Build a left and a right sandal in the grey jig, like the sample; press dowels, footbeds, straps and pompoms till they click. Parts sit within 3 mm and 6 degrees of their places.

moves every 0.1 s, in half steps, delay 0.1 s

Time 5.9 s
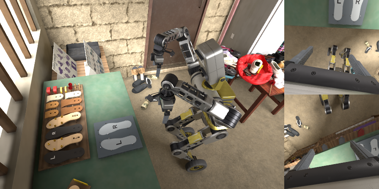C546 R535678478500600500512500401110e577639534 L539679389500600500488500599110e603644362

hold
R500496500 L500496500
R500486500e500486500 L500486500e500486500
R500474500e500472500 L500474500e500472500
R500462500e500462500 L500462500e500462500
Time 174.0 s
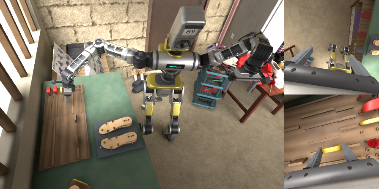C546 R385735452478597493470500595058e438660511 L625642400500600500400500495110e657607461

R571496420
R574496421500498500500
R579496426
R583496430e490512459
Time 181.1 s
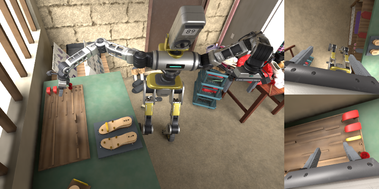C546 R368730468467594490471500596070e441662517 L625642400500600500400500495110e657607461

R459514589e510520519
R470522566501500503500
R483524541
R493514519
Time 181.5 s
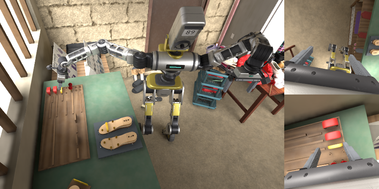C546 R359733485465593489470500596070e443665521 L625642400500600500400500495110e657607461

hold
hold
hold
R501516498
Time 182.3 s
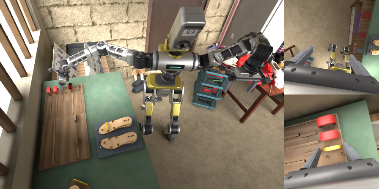C546 R359742486465593489471500596070e442669520 L625642400500600500400500495110e657607461

R501524498
R500512500
hold
hold
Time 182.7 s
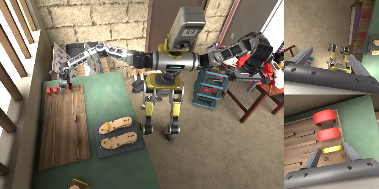C546 R359746486464593489470500596070e441671518 L625642400500600500400500495110e657607461

hold
R500500500500498500478
hold
hold
hold
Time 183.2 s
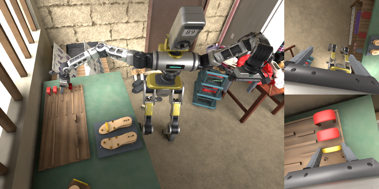C546 R359746486465593489470500595058e441671518 L625642400500600500400500495110e657607461

R500494500
R500480500
R507468490e509490514
R517462475e510484516
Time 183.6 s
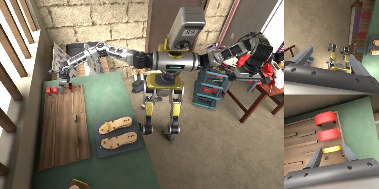C546 R359743486465593489470500595058e442670519 L625642400500600500400500495110e657607461

R532464451e505472512
R548474428
R558484413
R561490408
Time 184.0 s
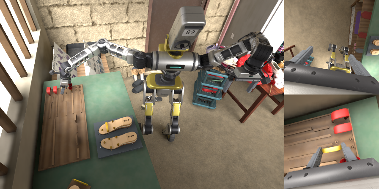C546 R368736474464593489470499595058e443665521 L625642400500600500400500495110e657607461

R564494411e492486485
R566496412e491494482
R567496413e487496473
R568496416e485498468
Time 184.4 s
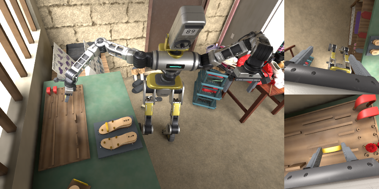C546 R382735454464593489470500595058e441661517 L625642400500600500400500495110e657607461

R568496416e484504462
R570496417
R572496418
R574498421
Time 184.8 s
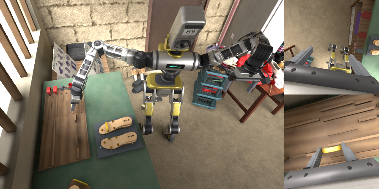C546 R398734435464593489470500595058e437661509 L625642400500600500400500495110e657607461

R575498420
R576496422
R578496423
R579496426
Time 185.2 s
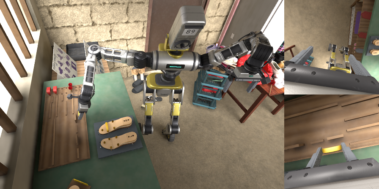C546 R415733418464593489470500595058e434662495 L625642400500600500400500495110e657607461

R581496427
R582496428
R583496430
R583496430
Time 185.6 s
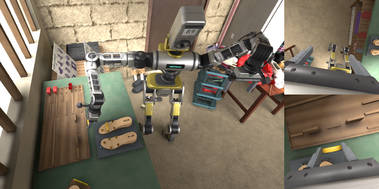C546 R434732402464593489470500595058e434665478 L625642400500600500400500495110e657607461

R585496431e519506411
R587496432e526500410
R586498434e534502412
R586504439
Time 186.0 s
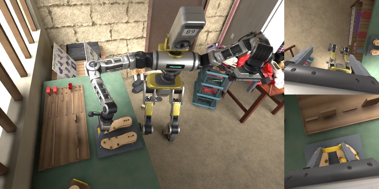C546 R453731387464593489470500595058e438666458 L625642400500600500400500495110e657607461

R573512450
R549520467
R525518482498500499500
R510510494
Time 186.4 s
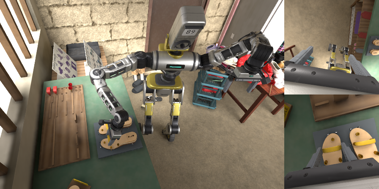C546 R467734377464593489470499595058e447668442 L625642400500600500400500495110e657607461

hold
R500500500
hold
R500504500
R501514498502498501500
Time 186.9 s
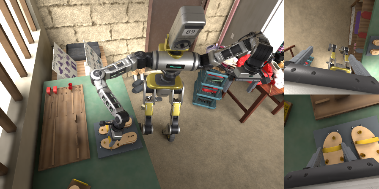C546 R468735377465593489470500595058e447669441 L625642400500600500400500495110e657607461

R501516498
hold
hold
hold
R500502500
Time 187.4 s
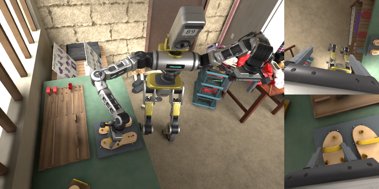C546 R468737377464593489469499595058e448670441 L625642400500600500400500495110e657607461

R500504500
R499508502499500502500
R499514502
R498522504
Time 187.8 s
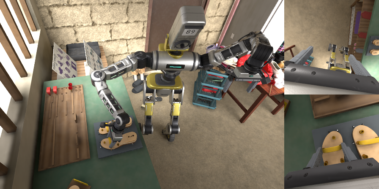C546 R468739377464592489469499595058e448670441 L625642400500600500400500495110e657607461

R495526504503500499500
R495538506505500498500
R494546508507500499500
R493546510
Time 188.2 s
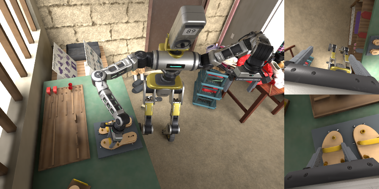C546 R468740377464592488469500595058e448671440 L626642401500600500400500495110e657607461

R493544510
R497524505505500498500
R499506502501500498500
R500502500
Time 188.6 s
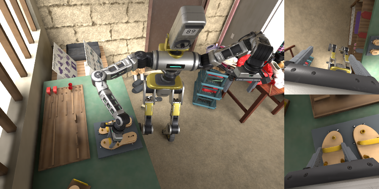C546 R468740377464592488469500595058e448671440 L625642400500600500400500495110e657607461

hold
hold
hold
R500502500500500500511
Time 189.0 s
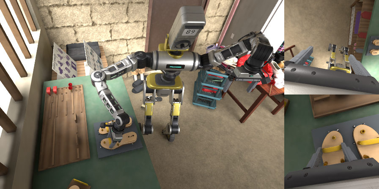C546 R468740377464592488469500595058e448671441 L625642400500600500400500495110e657607461

hold
R500498500
R500486500
R498470499
